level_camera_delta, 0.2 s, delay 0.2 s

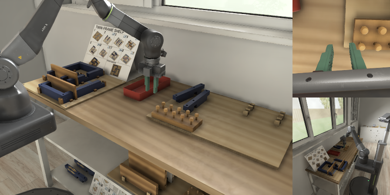R 23 487 1065, -1 100 1, 85 1 -52, 30. Base. Camera 609, 0 44 90, 100 0 0

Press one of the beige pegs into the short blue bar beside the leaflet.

R534516455500515500500 B500500500
